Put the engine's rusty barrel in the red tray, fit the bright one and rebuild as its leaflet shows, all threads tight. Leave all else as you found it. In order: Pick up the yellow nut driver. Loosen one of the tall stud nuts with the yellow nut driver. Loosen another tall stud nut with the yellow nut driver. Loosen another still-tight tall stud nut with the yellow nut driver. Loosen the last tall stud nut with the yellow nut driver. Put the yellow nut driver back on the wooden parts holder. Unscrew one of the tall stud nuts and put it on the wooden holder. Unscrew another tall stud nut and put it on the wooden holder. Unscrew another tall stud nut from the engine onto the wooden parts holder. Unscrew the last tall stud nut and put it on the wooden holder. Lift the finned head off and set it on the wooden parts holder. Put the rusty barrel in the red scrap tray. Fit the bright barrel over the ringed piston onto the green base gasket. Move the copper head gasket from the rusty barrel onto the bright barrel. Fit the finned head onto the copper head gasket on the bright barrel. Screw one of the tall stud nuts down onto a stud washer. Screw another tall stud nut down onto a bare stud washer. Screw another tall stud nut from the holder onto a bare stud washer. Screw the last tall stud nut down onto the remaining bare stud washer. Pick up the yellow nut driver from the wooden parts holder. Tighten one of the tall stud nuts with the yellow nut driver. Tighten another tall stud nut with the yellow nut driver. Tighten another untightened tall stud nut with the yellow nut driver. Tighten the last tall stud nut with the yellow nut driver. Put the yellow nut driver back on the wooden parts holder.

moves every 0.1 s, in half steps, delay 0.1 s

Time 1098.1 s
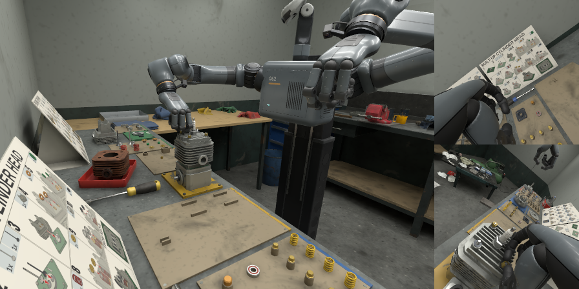C517 R467549440500600500556500417000t516536607i525556609m506544571r487540563e466503547 L547514359500600500577500564006t517470608i525438609m506456575r487460566e650478406

R497504506500590502500t503507497m500500497r500500497
R497504506498592500500t502508497i499491495m500500497
R499506506498594500500m500500497r500501497e502512526
R500506506500596500500m500500497
R500506506500598500500t503508497m500501498
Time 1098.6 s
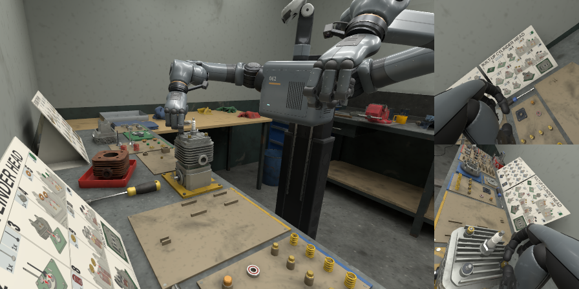C517 R466549441500600500476500403000t516536607i525556609m506544566r487541558e467501555 L547515359500600500577500564006t517470608i525438609m506456575r487460566e650478406

R500506506500600502500m500501498r500501499
R502506504500600502500
R502506504500598502500e498512424
R502506502500576502500e500494434
R502506502500538502500
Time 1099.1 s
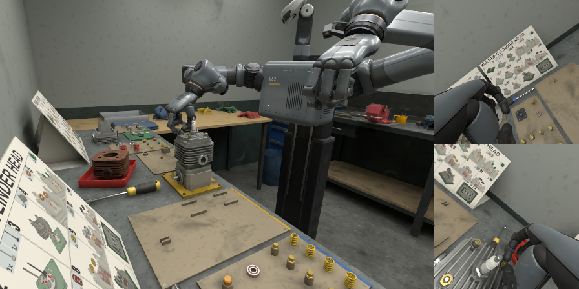C517 R467549442500600499409500458000t516536607i525556609m506545563r487542557e466504540 L547515359500600500577500564006t517470608i525438609m506456575r487460566e650479406

hold
hold
R500506500502500498500
hold
hold
